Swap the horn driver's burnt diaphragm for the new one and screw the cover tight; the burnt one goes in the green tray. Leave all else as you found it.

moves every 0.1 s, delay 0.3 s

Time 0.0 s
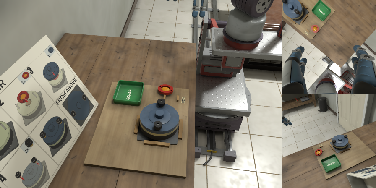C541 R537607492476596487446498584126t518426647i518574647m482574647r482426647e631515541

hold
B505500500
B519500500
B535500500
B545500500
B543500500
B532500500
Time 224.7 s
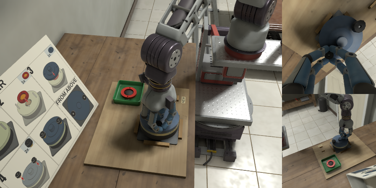C541 R509653394500600500584500554000t519495647i518507647m482506647r482494646e561543455

R500500500501561500500t500535473i500454459m500456461r500542462
R500500500501561500500t499537469i500451452m500453454r500546456
R500500500501561500500t499539465i500450447m500450447r500548449
R500500500500562500500t499540463i500449443m500449443r500549445
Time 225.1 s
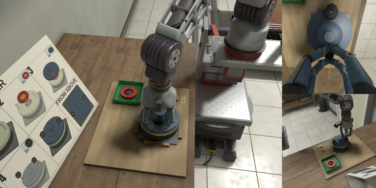C541 R509653394500600500598500480000t519496646i518506646m482504645r482497645e561543455

R500500500500562500500
R500499500500561500500
R500499500501561500500m500450444r500547448
R500500500501561500500
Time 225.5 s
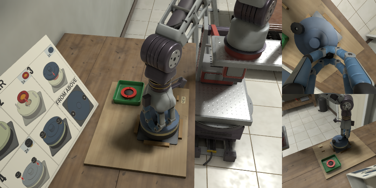C541 R509653394500600500548500412000t519498645i518504645m482505645r482497644e561543455

R500500500500561501500
R500500500500562501500
R500500500500562500500
R500500500500561500500
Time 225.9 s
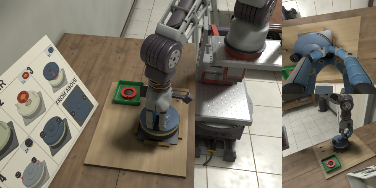C541 R509653394500600500464500407000t519497645i518504645m482504645r482499643e561543455

R500500500500561500500
R500500500501562500500
R500500500501562500500
R500500500500561500500
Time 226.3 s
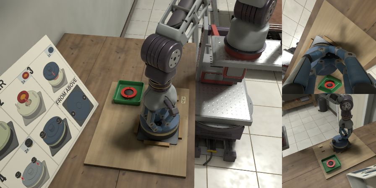C541 R509653394500600500406500467000t519496646i518504645m482505645r482499643e561543455

R500500500500561500500m500447443
R500500500501561500500
R500500500501561500500m500447442
R500500500501562501500r500547449
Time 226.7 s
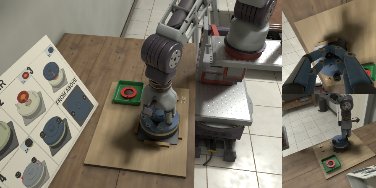C541 R509653394500600500414500551000t519496646i518504645m482506646r482499643e561543455

R500500501500562501500
R500500500500559500500
R500500500500546500500
R500500500501530500500
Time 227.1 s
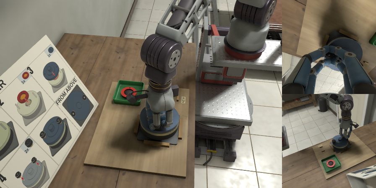C541 R509653394500600500483500599000t519496645i518504645m482507646r482499643e561543455

R500500500500514500500t499540466i500450447m500447446r500545453
R500500500500505500500t499536471i500453456m500451455r500542461
Rt499532477i500458465m500455464r500537470
Rm500455463r500537469
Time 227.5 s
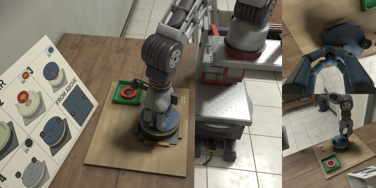C541 R509653394500600500547500588000t519496645i518504645m482507646r482499643e562543455

Rm500455464r500537470
Rt499522485i500468477m500466476r500526481
R500500500500498500500t499501496i500494494m500491493r500502497
R500500500500492500500t499485501i500514501m500511500r500482503
R499500500500483500500t499484502i500516502m500515501r500480504
R499500499500465500500t500487502m500516502r500480504
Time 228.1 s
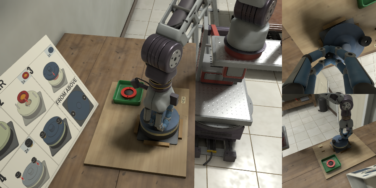C541 R509653394500600500551500586000t519496646i518505646m482507647r482499643e562543455

R500500500500448500500i500509501m500509501r500489502
R501500500499439499500t500498500i500503500m500503500r500496501
R500499500499438499500
R500500500500438500500
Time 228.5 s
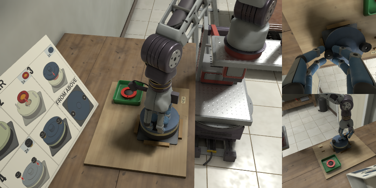C541 R509653394500600500527500596021t518481647i518518647m482518646r482482646e561543455

R500500500500437500500
R500501500499437500500m500502501
R500500500499437500500
R500500500500438500500
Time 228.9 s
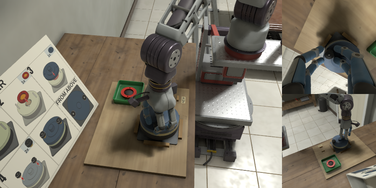C541 R509653394500600500444500583026t518479647i518521647m482520646r482478647e561543455

R500500500500438500500
R502501498500437499500
R504500496499437499500
R507501496499437500500
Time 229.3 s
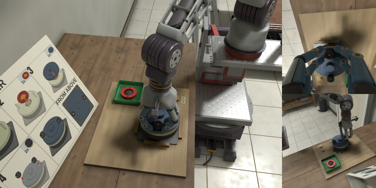C541 R509653394500600500400500509026t518479647i518521647m482521647r482478647e562543455

R508500498499439500500
R509501501500447500500
R507501503500459500500
R504500502500476500500
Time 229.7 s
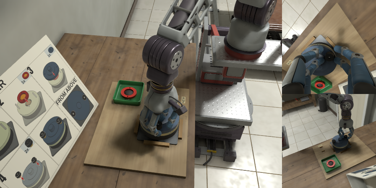C541 R511653393500600500430500428026t518479647i518521647m482522647r482478647e562543455

hold
hold
hold
Rt500504500i500496500m500496500r500504500
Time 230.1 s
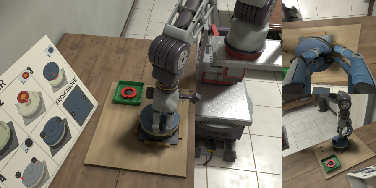C541 R513654393500600500483500402026t518479647i518521647m482522647r482479647e564542455

Rt500505500i500495500m500494500r500506500
Rt500505500i500495500
Rt500503499i500496499m500494498r500506498
Rt500512495i500482492m500479491r500521491
Rt500521489i500470483m500466482r500534482
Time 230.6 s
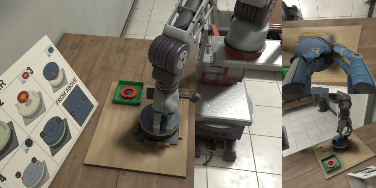C541 R513654393500600500484500401020t518482647i518518647m482520647r482480647e564542455

Rt500522487i500468480m500461477r500539477
R501500500500502500500t500513493i500482489m500465481r500534481
R500499499500508500500t500505497i500492496m500474488r500525488
R500499498500517500500t500498500i500501501m500484494r500516494
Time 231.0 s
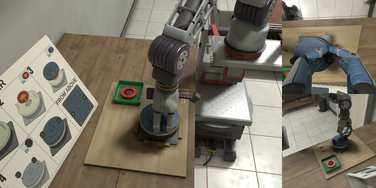C541 R513654393500600500484500401000t518493643i518504641m482518647r482482647e564542455

R498500495500534500500t500491502i500511504m500494498r500505498
R496500493501550500500t500491503i500512505m500495499r500504499
R494500493501559500500t500498501i500503501m500488496r500511496
R493500494500561501500t500515494i500481490m500470486r500529486
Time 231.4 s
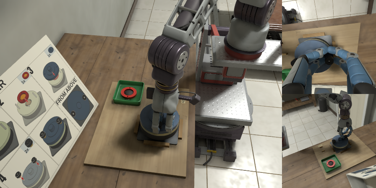C541 R513654393500600500472500404000t518492643i518504641m482518646r482483646e564542455

R492500496500562501500t500527485i500464476m500456472r500544472
R491500498500562500500t500525484i500467476m500454468r500546468
R491499500500562500500t500518488i500476483m500457472r500543472
R491499500500561500500t500511493i500484490m500465481r500535480
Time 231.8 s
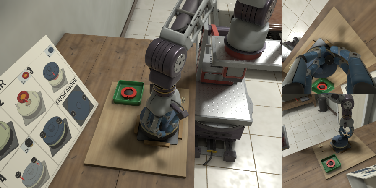C541 R511654390500600500413500450002t518489643i518508642m482518647r482482646e562544453

R491499501500561501500t500505497i500493496m500474488r500526487
R492499503500559501500t500498500i500502501m500483494r500517493
R493499503500546501500t500492503i500511505m500493498r500508498
R496499503500530500500t500489504i500514506m500496499r500504499
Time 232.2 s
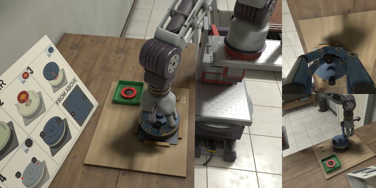C541 R508654391501600500406500534000t518493642i518503640m482516646r482483646e560546453

R499500502500515500500t500498501i500504502m500488496r500513496
R500500501500506500500t500515492i500480488m500469484r500531484
Rt500529483i500462473m500455470r500545469
Rt500525485i500467476m500454468r500546468
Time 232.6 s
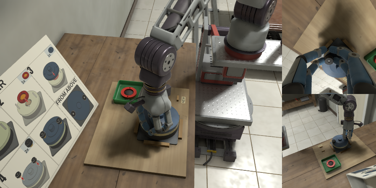C541 R505654392500600500446500584009t518485644i518511644m482518647r482482647e559546453

Rt500517490i500477485m500458473r500542473
Rt500510494i500486492m500465481r500535481
Rt500504498i500494498m500474488r500526488
R499499500500502500500t500497501i500503502m500483494r500517494
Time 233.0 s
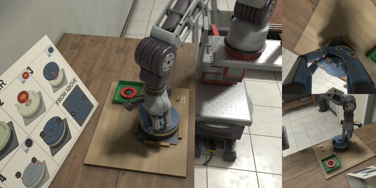C541 R505654392500600500450500587000t518493641i518503639m482517646r482483646e559546454

R498499501500509500500t500490503i500512505m500493498r500508498
R498499502500517500500t500489504i500515506m500496499r500504499
R498500503500525500500t500501500i500501500m500484493r500517493
R498500504500527500500t500518491i500476486m500466482r500534481
R498500503500522500500t500530482i500461471m500454468r500547467
